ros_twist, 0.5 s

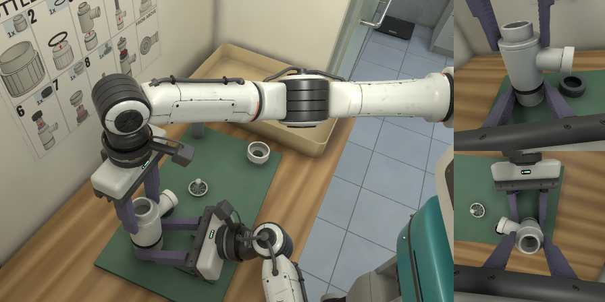R 596 -44 134, 0 0 -100, 25 97 0, 59. L 593 -44 31, 91 -6 -42, -6 -100 0, 58. Base. Camera 423 278 711, 7 -65 -75, -98 -18 7

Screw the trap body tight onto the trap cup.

right_twist: {linear: {x: 0.000, y: 0.000, z: -0.001}, angular: {x: 0.00, y: 0.01, z: -2.01}}
right_gripper: {position: 0.053}
left_twist: {linear: {x: 0.000, y: 0.000, z: 0.000}, angular: {x: 0.00, y: 0.00, z: 0.00}}
left_gripper: {position: 0.048}
cmd_vel: {linear: {x: 0.000, y: 0.000}, angular: {z: 0.000}}
